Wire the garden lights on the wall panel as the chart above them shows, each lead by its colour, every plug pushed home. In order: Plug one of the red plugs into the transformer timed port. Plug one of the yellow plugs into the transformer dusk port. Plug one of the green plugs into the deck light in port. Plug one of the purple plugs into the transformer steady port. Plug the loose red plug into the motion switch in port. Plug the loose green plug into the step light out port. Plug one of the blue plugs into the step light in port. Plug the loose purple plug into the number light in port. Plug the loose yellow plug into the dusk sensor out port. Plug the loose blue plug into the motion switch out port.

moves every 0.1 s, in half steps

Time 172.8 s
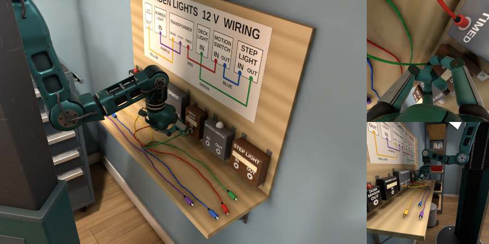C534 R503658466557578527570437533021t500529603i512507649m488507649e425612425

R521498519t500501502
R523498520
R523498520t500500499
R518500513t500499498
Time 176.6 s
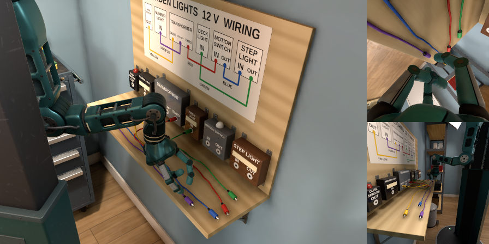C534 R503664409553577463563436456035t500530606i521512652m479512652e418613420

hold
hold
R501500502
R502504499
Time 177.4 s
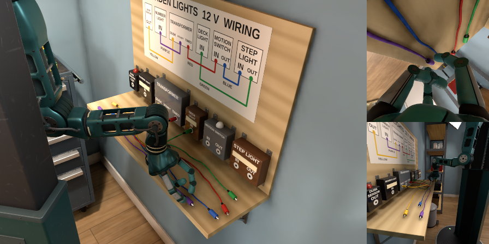C534 R505670408554576465564436459035t500530606i521512652m479512652e419613419

R500518500
hold
hold
Ri498499500m502499500
Ri490494498m510494498
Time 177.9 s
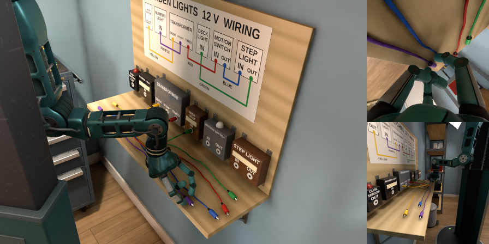C534 R505672408554576465564435459035t500530606i520512652m480512652e419613419

Ri486492493m514492493
Ri486492492m514492492
Ri486492491m514492491
Ri487492491m513492491
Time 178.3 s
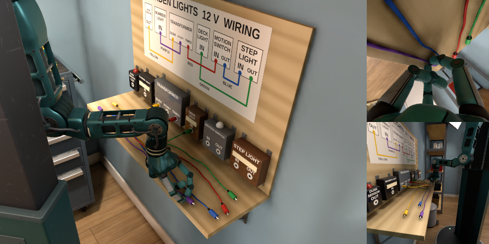C534 R505672408554576465564435459022t500530606i512507649m488507649e419613419

hold
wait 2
Rt500499498
hold
hold
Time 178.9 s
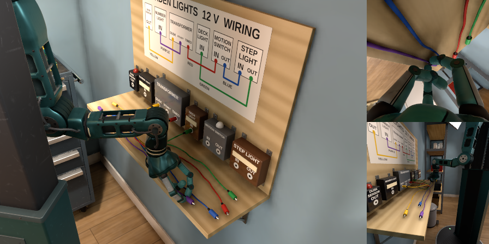C534 R505672408554576465564436459021t500529604i512507649m488507649e419613419

R499474498500492500500
R498444501500482500500
R493424513499464498500
R486418525498446496500
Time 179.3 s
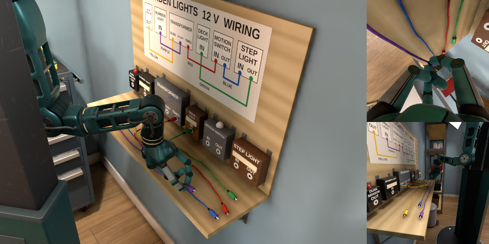C534 R504659410561576477571435473021t500529604i512507649m488507649e417613419

R478430540498436496500
R472450556499430498500
R461468573499430498500
R447478587499434498500
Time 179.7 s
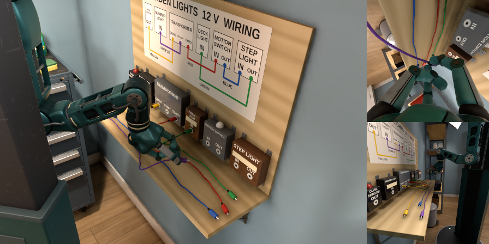C534 R497649424566575509574433511021t500529604i512507649m488507649e410613419

R436488595497442499500
R428496598500450500500
R428500598501454502500
R434502600501456502500
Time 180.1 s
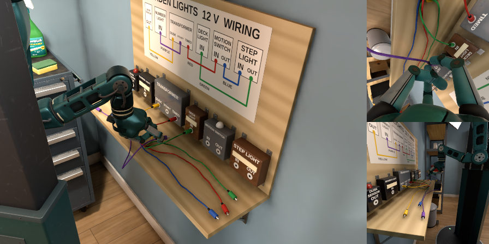C534 R481648446558575532565434538021t500529604i512507649m488507649e400612416

R446506607501462502500
R459512614501466502500
R475516620501472502500
R492520623502476504500
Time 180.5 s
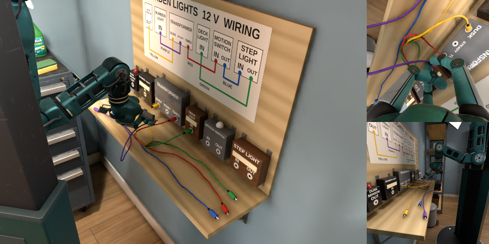C534 R473651471548576545554435553021t500529604i512507649m488507649e405612412

R507524617500482504500
R518528607497488504500
R526528579499492503500
R529526546
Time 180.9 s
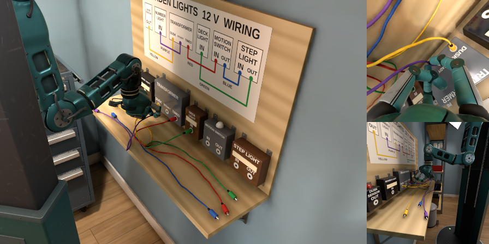C534 R477657491542577547551437558021t500529604i512507649m488507649e418613424

R521514519
R507504505
hold
hold
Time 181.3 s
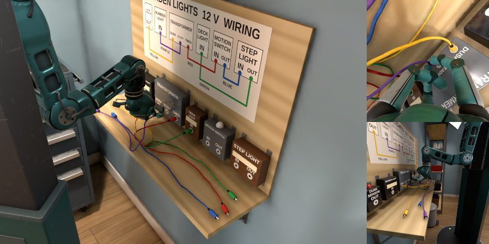C534 R478658493542577548551436558021t500529604i512507649m488507649e420613426

hold
hold
R506498504
R511496508
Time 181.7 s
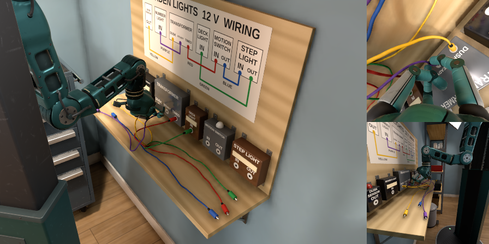C534 R479658493542577548551436558021t500529604i512507649m488507649e420613427

R514498511498502501500
R517500512
R517500512500500500500
R520498513
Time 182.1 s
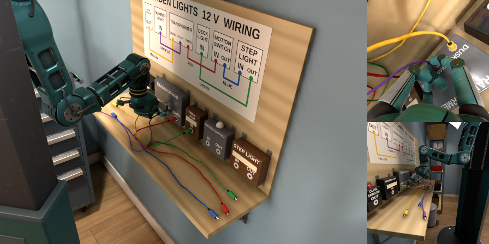C534 R482658495541578547552437558021t500529604i512507649m488507649e423612430

R523498515
R527498518t500500501
hold
Rt500501502
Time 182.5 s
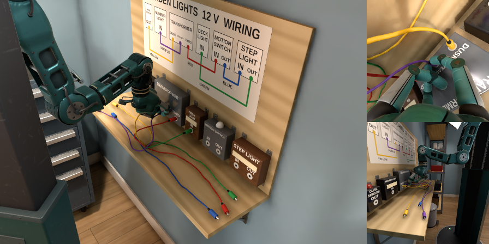C534 R483658496541578547552438559021t500529605i512507648m489507648e425611432

R513498509
R507496505t500500498
R504498503
R502498499
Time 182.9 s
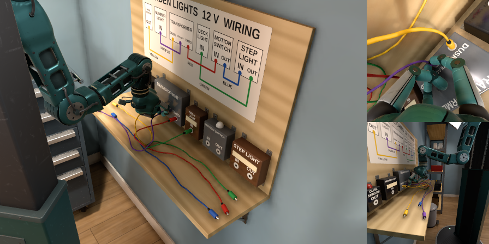C534 R483658496542578547552437558021t500529604i512507648m489507648e424612431

hold
hold
Rt500500501i503502499m496502499
Ri507504499m493504499
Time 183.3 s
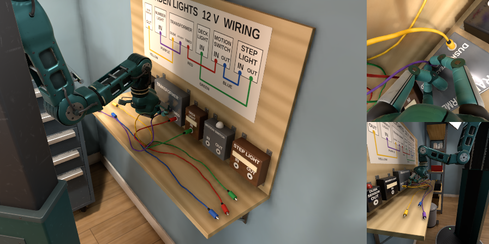C534 R483658496542578547551437558022t500529604i513507648m488507648e424612431

Rt500500502
Rt500500502i507504498m493504498
Ri507504502m493504502
Rt500500498i503502504m496502504
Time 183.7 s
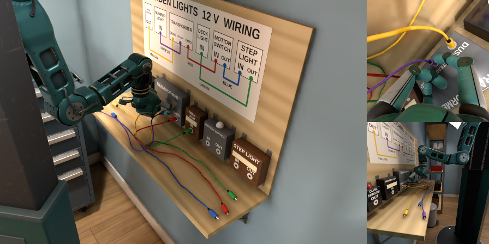C534 R483658496542577547552437558035t500529606i521512648m479512648e424612431

Ri498499503m501499503
Ri497498502m502499502
Ri499499502m501499502
hold
Rt500500501
hold
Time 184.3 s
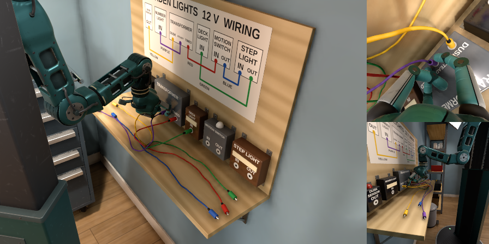C534 R483658496542577547552437558035t500529604i521512652m479512652e424612431

R497496499t500500502
R494480487500504500500t500500502
R494466470500510500500
R513472442500528500500
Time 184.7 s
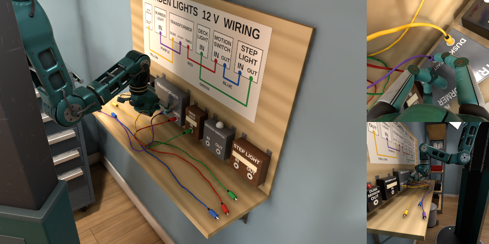C534 R482654493544577546554437556035t500529606i521512652m479512652e423612429

R534488416500546500500
R547498403500554500500
R553500400499558498500
R555500399499560498500
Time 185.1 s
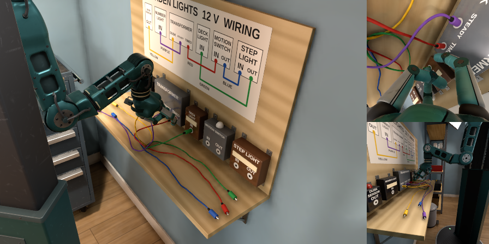C534 R492652472558577526570437532035t500529606i521512652m479512652e420613424

R556500401499560498500
R556500401500560500500
R556500401498558501500
R557500400497558499500
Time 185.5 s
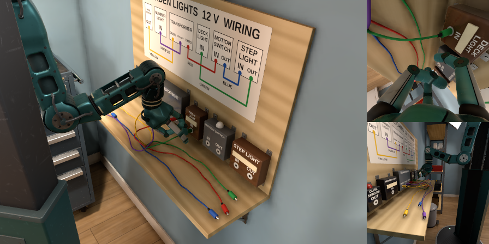C534 R504652450563578499578437498035t500529606i521512652m479512652e423613424

R560500401499560498500
R560500401499558498500
R559502403499558498500
R557508404499556498500
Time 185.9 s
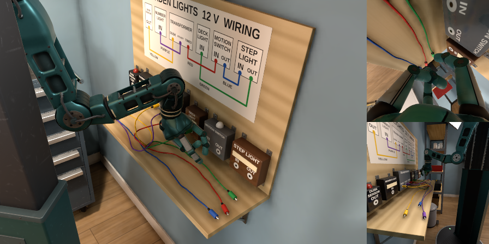C534 R517653427557577471569436465035t500529606i521512652m479512652e433611424

R557516409498554501500
R554528415498550501500
R546538426499542498500
R529546450499528498500
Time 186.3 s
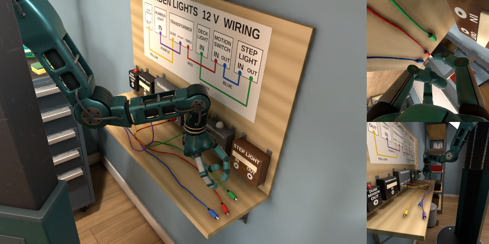C534 R529659408542577452551436443035t500529606i521512652m479512652e447606421

R513544478500514500500
R502528495
hold
hold
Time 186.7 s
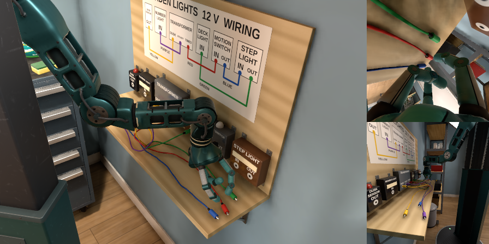C534 R530665404539577449547436440035t500529606i521512652m479512652e450605421

hold
R507514492
R513528487502498499500
R511532490
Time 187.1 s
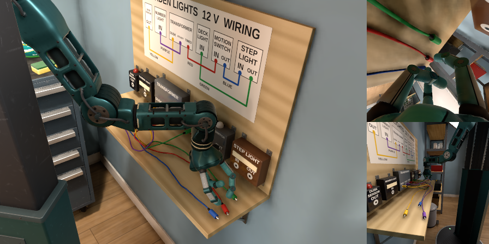C534 R532668403540577450548436440035t500529606i521512652m479512652e451604420

R503530496
R500516500
R500504500
hold
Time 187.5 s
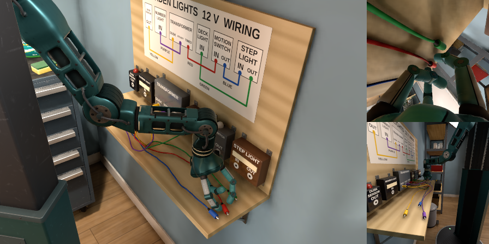C534 R532672403540577450548436440035t500529606i521512652m479512652e452604420

hold
Ri493496501m507496501
Ri486492493m514492493
Ri486492493m514492493
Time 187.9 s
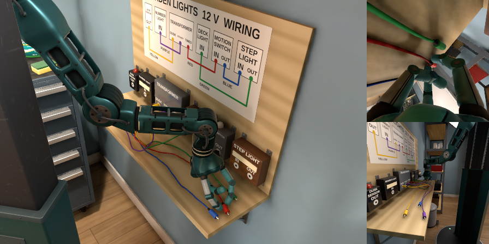C534 R532672402540577450548436440022t500529606i512507650m488507650e452604420

Ri486492492m514492492
Ri487492491m513492491
hold
hold
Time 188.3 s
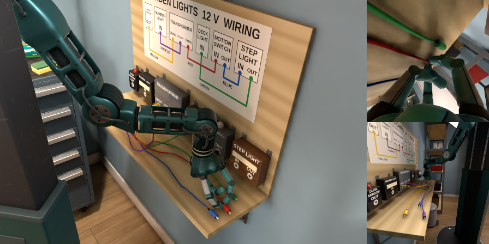C534 R532672402540577450548436440021t500529605i512507649m488507649e452604420

Rt500500498
Rt500500497
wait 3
R496472504500494500500
R490446512500486500500
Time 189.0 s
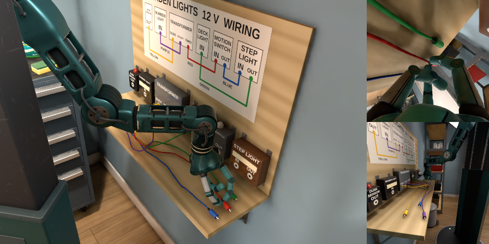C534 R532668403542577452550436441021t500529603i512507649m488507649e451605420

R479440526500464500500
R467448541498444501500
R461462551498432501500
R461478553500428500500
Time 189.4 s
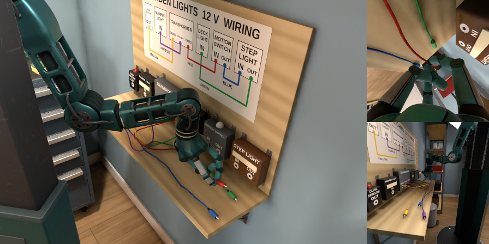C534 R525658413558577473570436467021t500529603i512507649m488507649e440609420

R463490552500426500500
R465496551500428500500
R466498553500428500500
R466500553500426500500
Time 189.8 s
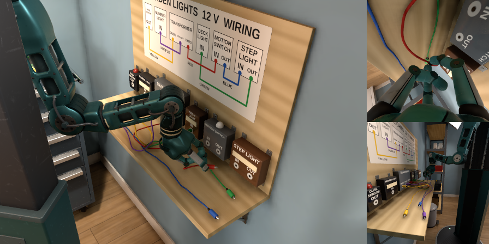C534 R518657425564577507576436509021t500529603i512507649m488507649e430612420

R469500554498426501500
R473500554498428501500
R480502555501430502500
R489504555501438502500
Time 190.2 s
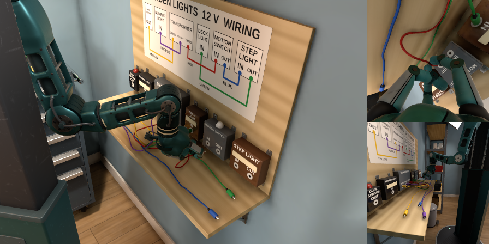C534 R512657438551577538562436546021t500529603i512507649m488507649e428612420

R504506549500454500500
R517506538500472500500
R513502522500486500500
hold
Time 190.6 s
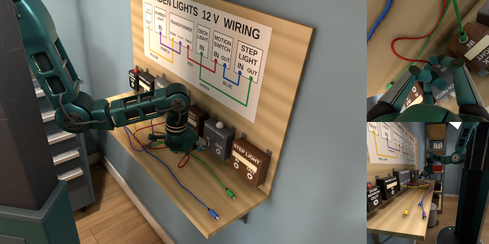C534 R514658445542577547552437558021t500529603i512507649m488507649e433611421

hold
R499500498
hold
R506500504
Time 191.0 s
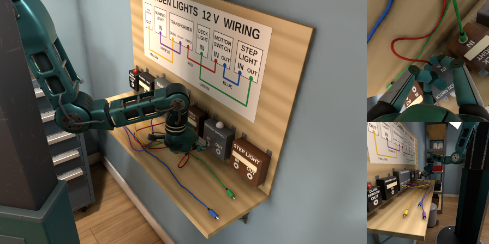C534 R514658445543577547552437557021t500529603i512507649m488507649e433611421

R513498507500498500500
R516498510
R517500512
R517500512
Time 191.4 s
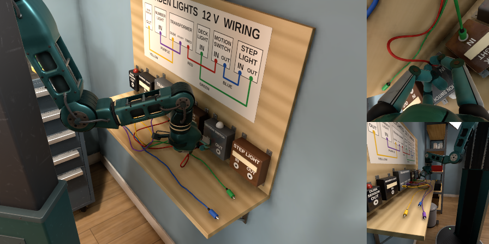C534 R517658447542578547552437558021t500529603i512507649m489506648e436610422

R521498514
R524498517
R527498518
R526498516
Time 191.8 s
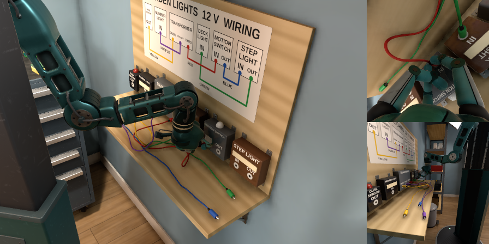C534 R518658448541578547552438558021t500529603i513507649m490506647e439609423

Rt500500501m511494494
R513496509m512493493
R509496504t500500502
R505496502
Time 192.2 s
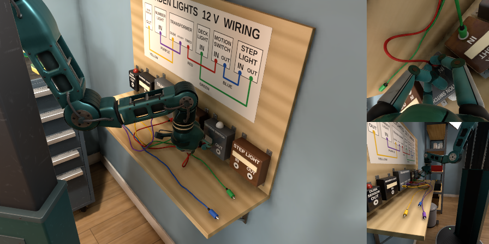C534 R518658448541578547552437558021t500529605i513507649m490506648e439609423

R503496501
hold
hold
R501498502t500499498i507504499m493504499
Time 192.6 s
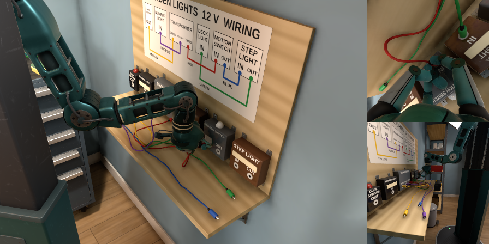C534 R518658448542578547552437558021t500529605i513507649m489506648e438610423

hold
Rt500500499i507504499
Ri509505501m492504500
Rt500501501i504503503m493504503
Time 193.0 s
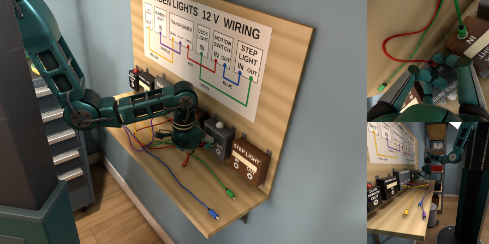C534 R519658448542577547551437558033t500529604i521512648m481511647e438610423

Rt500500501i501501503m497502503
Rt500500502i498499503m501500503
R500500500t500500502i498499502m502499503
Rm501500502
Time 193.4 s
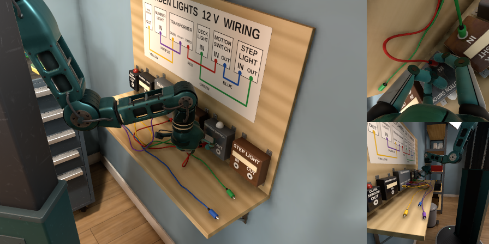C534 R519658448542577547551437558035t500529606i521512652m480512652e438610422

Rm500500502
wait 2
R497480486501502502500
R497462468499504503500
R521470438498508501500
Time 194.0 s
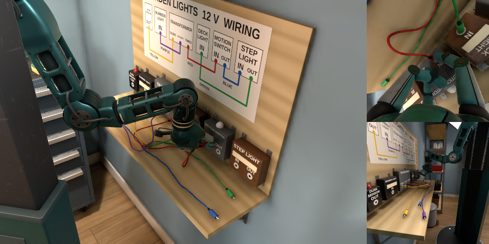C534 R518654445542578547553437557035t500529607i521512652m480512653e439609422

R550488412496514502500
R565498398497516504500
R567506397496516504500
R563520406496516504500
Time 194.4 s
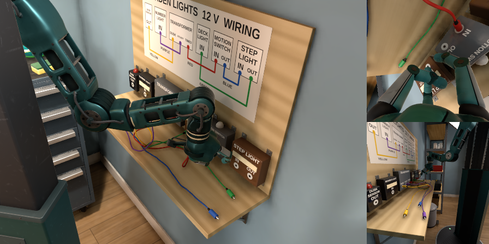C534 R531653424545580540560439552035t500529607i521512652m480512653e450605416

R554534420497516504500
R534544447
R514546475497506499500
R503530492
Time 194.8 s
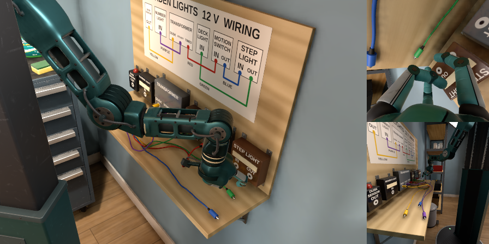C534 R539662411547581536565441548035t500529607i521512652m480512653e459600411

R500510500
hold
hold
R507516505
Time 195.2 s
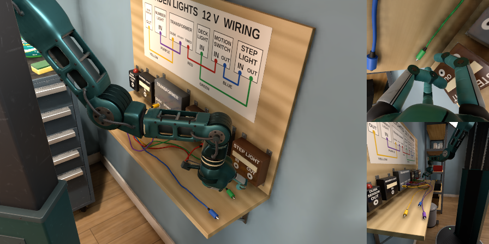C534 R539663411547581535565441548035t500529607i521512652m480512653e459600411

R513532509
R510534506
R502530504498500501500
R498520501
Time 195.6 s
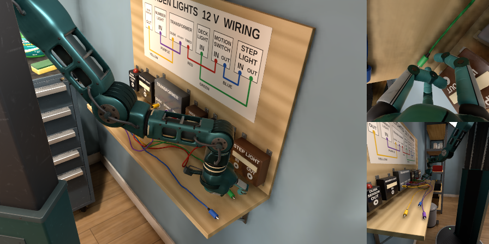C534 R541670413547581535565441548035t500529607i521512652m480512653e462598411

R499512498
R496506497
R493502495
R482500487
